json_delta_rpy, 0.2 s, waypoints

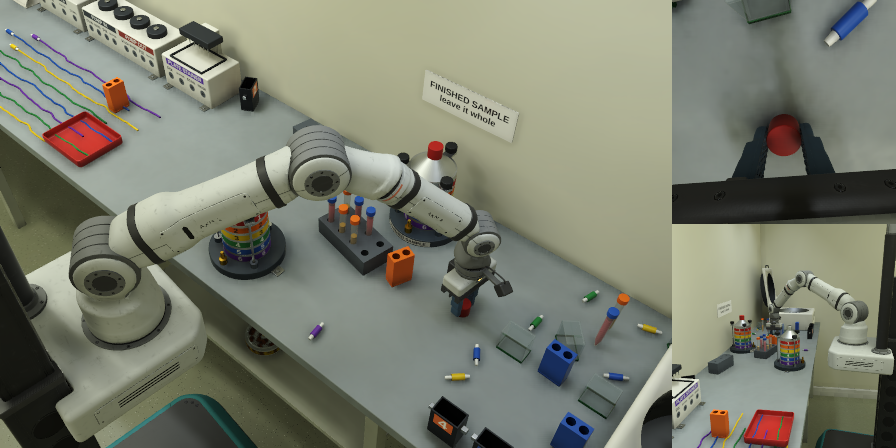R 627 -358 22, 1 0 -100, -100 2 -1, 32. Base. Camera -170 -842 1203, 46 51 -72, 75 -67 0

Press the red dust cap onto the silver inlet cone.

{"arm": {"position": {"x": -3.9, "y": 6.5, "z": 42.0}, "rotation": {"roll": 0.2, "pitch": 0.2, "yaw": 0.0}, "grip": 0.00}, "base": {"forward": 0.1, "left": 0.1, "turn_left": 0.0}}
